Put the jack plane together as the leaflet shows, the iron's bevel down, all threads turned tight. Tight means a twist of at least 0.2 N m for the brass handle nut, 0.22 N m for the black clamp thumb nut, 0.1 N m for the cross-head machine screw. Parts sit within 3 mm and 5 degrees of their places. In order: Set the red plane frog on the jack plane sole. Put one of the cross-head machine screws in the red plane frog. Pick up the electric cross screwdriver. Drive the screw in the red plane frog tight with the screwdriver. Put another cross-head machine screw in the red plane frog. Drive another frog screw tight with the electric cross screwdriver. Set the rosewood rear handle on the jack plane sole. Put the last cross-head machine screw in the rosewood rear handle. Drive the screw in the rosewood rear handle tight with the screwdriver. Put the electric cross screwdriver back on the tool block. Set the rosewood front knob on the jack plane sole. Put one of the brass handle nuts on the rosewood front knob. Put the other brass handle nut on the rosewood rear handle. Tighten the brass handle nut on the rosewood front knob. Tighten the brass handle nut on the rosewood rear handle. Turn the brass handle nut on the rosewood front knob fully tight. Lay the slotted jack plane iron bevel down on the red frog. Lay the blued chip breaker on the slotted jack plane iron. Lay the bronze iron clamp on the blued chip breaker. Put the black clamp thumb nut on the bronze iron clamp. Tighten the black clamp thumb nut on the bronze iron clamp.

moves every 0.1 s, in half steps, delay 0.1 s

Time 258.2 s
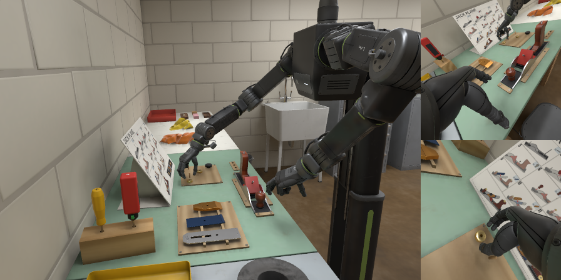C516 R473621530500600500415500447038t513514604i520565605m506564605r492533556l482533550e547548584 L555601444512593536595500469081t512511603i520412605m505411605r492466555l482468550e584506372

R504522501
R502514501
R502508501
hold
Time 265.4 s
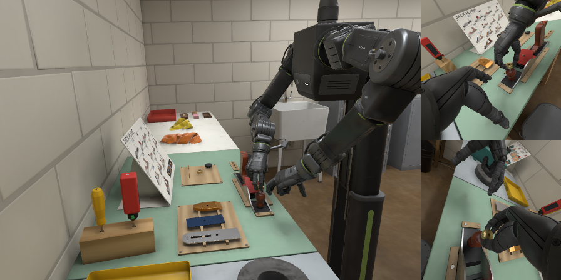C516 R540609472501600501457501410019t513523604i520555605m505554605r491536547l482535542e556561568 L555601444512593536595500469081t512511603i520412605m505411605r492466555l482468550e584506372

R502510501
R502508501
R501506503
hold
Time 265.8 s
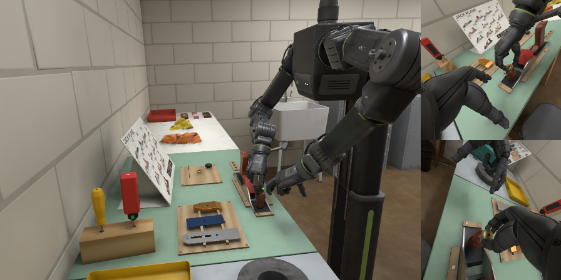C516 R540611472501600501457502410019t513523604i519555606m505554605r491536547l482535542e556562568 L555601444512593536595500469081t512511603i520412605m505411605r492466555l482468550e584506372

hold
hold
Rt499511497i499493498
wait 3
R502498504501504503500
R502498504499510502500
R502498504499522502500e518512495
R501498506499534502500
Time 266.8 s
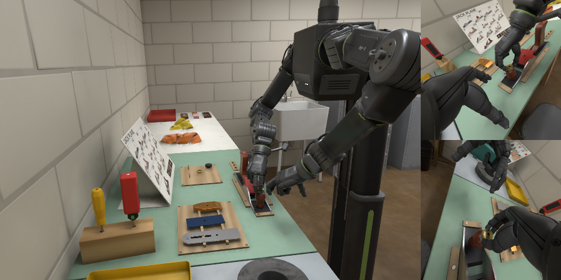C516 R540611472500600501454501411019t513523604i520555606m505555605r491536547l482535542e558562568 L555601444512593536595500469081t512511603i520412605m505411605r492466555l482468550e584506372

R501498506499546502500
R502498504499556502500
R502496504500562500500
R502496504502562501500
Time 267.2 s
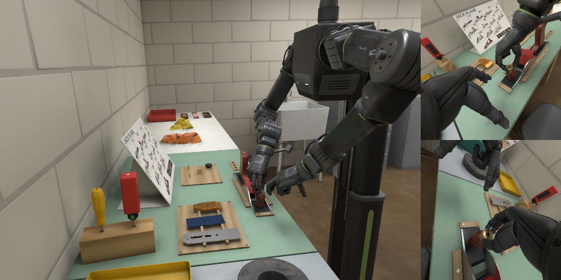C516 R540611472500600500434500425019t513524604i520555606m505555605r491536547l482535542e565567565 L555601444512593536595500469081t512511603i520412605m505411605r492466555l482468550e584506372

R502498504502558501500
R502498504501548503500
R502498504499534502500e523510477
hold
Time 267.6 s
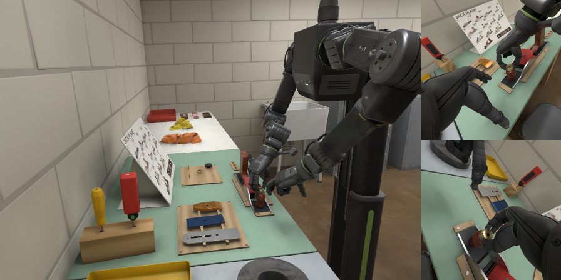C516 R540610472500600501415501448019t512524604i520555606m505555605r491536547l482535542e572570560 L555601444512593536595500469081t512511603i520412605m505411605r492466555l482468550e584506372

hold
hold
hold
R502496504t500508498i499494498m500495498
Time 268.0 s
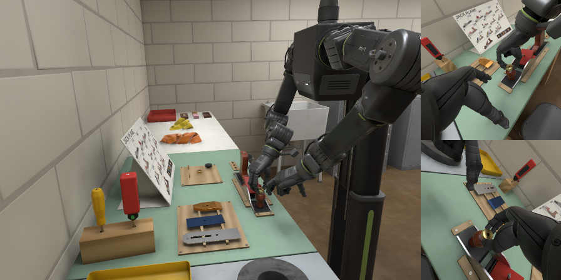C516 R540610473500600500412500452019t513524604i520556605m505555605r491536547l482535542e573570559 L555601444512593536595500469081t512511603i520412605m505411605r492466555l482468550e584506373

Rt500503499i500498499m500498499
Rt500499500i500501500m500501500
R502494504t500499500i500501500m500501500
R503488502t500498500i499502500m500502500
R503478502t500497500i499502500m500502500
R502458501500498500500t500494500i500505500m500506500r500499501l500500501e500500493
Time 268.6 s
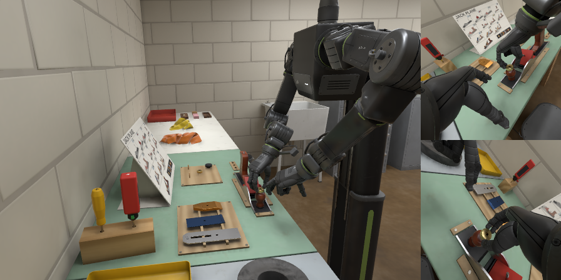C516 R540609473500600500412500452024t512521604i520559606m505557605r491536547l482535542e572570559 L555601444512593536595500469081t512511603i520412605m505411605r492466555l482468550e584506372

R496444502498498499500t500494500i500506500m500506500r500500503l500499503e535510485
R480442511493492495500i500504500r500498505l500498505e534510497
R464454521485488490500r500499503l500499503e513502516
R443470534479480485500r500498503
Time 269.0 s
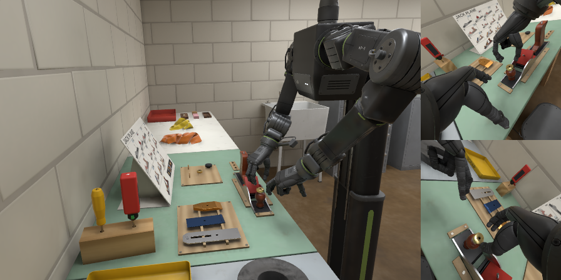C516 R538601474503600497414501449035t512516604i519564606m505563605r491534551l481533546e576571559 L555601444512593536595500469081t512511603i520412605m505411605r492466555l482468550e584506373

R426482541473476483500r500499503l501499502
R416490551471476482500l501499503
R412492561471480482500
R415494575476488486500r500500501
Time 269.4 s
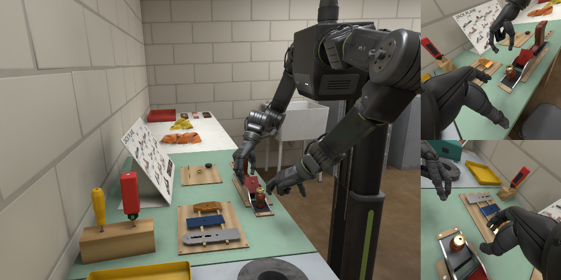C516 R526599480514598484421501438035t512516604i519564606m505563605r491533554l482532549e569567570 L555601444512593536595500469081t512511603i520412605m505411605r492466555l482468550e584506373

R417496586481494489500t500498501i500501500m500501500r500500501l500500501
R422498599487502494500
R424500610492506497500t500499500
R427504620498510499500
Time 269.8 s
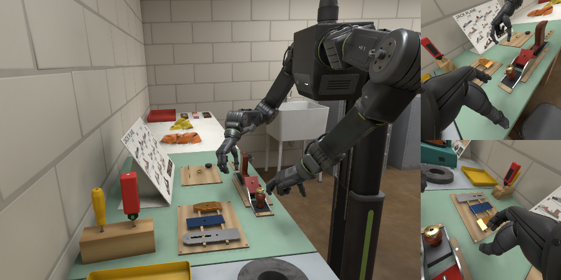C516 R513598494519595476422500437038t512514605i519565606m505564605r491533555l482532550e565561582 L555601444512593536595500469081t512511603i520412605m505411605r492466555l482468550e584506372

R429510624502512501500
R434516624505512503500
R438522625510510507500
R443530626513508509500
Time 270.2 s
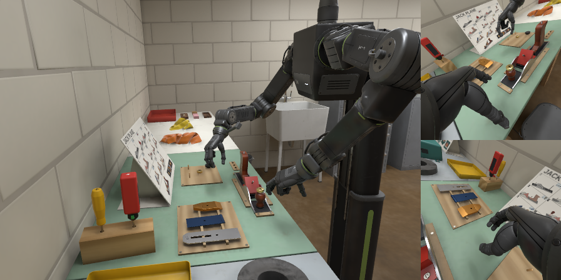C516 R501601514516596477419500442038t512514604i519565606m505564605r491533555l482532550e564556592 L555601444512593536595500469081t512511603i520412605m505411605r492466555l482468550e584506372

R447536626516506511500
R450540626518506512500
R453542625520506514500
R453544625521504515500
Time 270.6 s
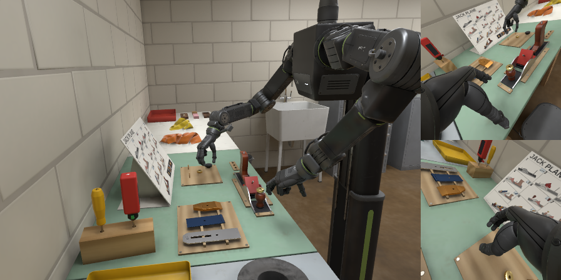C516 R493607534510598485417500445038t512514604i519565606m505564605r491533555l482532550e566552599 L555601444512593536595500469081t512511603i520412605m505411605r492466555l482468550e584506372

R454544624521504515500
R458540614520504514500
R462536600516504511500
R472526576513504509500
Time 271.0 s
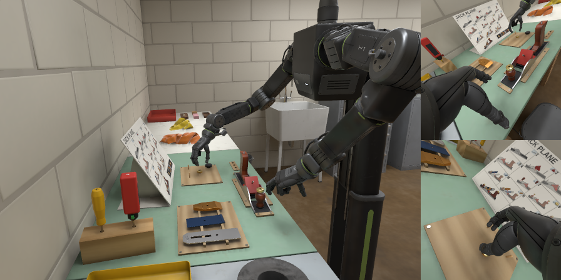C516 R485614552502600495416500446038t512514604i519565606m505564605r491533555l482532550e566549602 L555601444512593536595500469081t512511603i520412605m505411605r492466555l482468550e584506372

R481518552510502507500
R491510530
hold
hold
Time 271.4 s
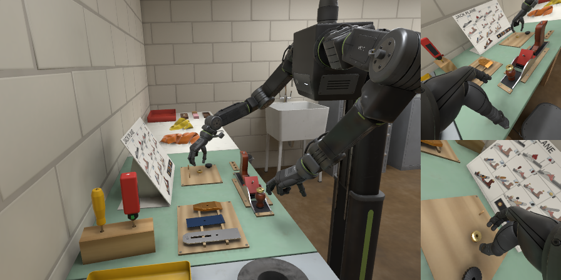C516 R482616559500600499415499447038t512514604i519565606m505564605r491533555l482532550e565548602 L555601444512593536595500469081t512511603i520412605m505411605r492466555l482468550e584506372

hold
R502498501
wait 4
R501498498
hold
hold
hold
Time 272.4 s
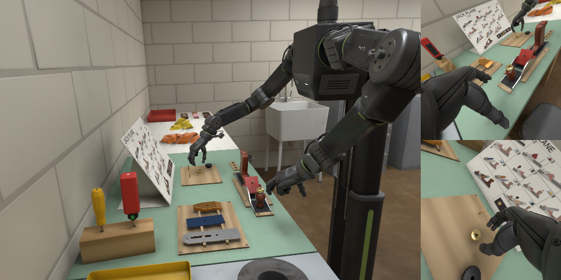C516 R482616559500600500415499447038t512514604i519565606m505564605r491533555l482532550e565548602 L555601444512593536595500469081t512511603i520412605m505411605r492466555l482468550e584506372

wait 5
R505508496
R508518491
R512530486
R510536485
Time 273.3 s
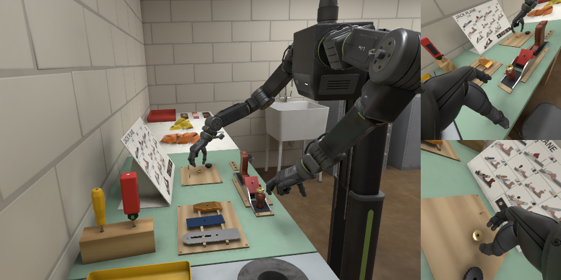C516 R483619558500600500415500447038t512514604i519565606m505564605r491533555l482532550e565549601 L555601444512593536595500469081t512511603i520412605m505411605r492466555l482468550e584506372

R508536488
R506532495501500498500
R504524498
R503516499
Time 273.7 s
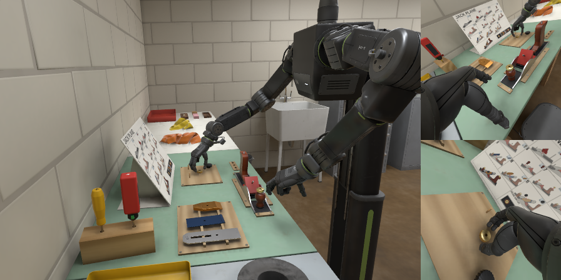C516 R484624556500600500415500447038t512514604i519565606m505564605r491533555l482532550e565552598 L555601444512593536595500469081t512511603i520412605m505411605r492466555l482468550e584506372

hold
hold
hold
Rt500503500i500496500m500497500
Rt500505500i500494500m500495500
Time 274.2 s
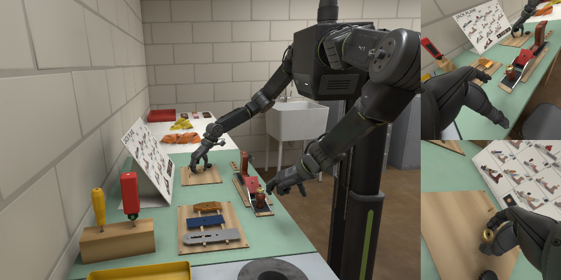C516 R484625556500600500415500447038t512514604i519565606m505564605r491533555l482532550e565552598 L555601444512593536595500469081t512511603i520412605m505411605r492466555l482468550e584506372

Ri500494500m500495500
Rt500504500i500494500m500495500
Rt500504500i500494500m500495500
Rt500504500i500493500m500495500
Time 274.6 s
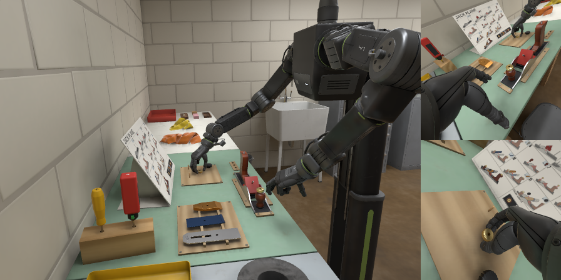C516 R484625556500600500415500447026t512519604i519558606m505558605r491533555l482532550e565552598 L555601444512593536595500469081t512511603i520412605m505411605r492466555l482468550e584506372

Rt500504500i500493500m500495500
Rt500499500i500498499m500495500
Rt500503499i500496498m500499499
Rt501509498i500495498m500498498r500501499l500501499
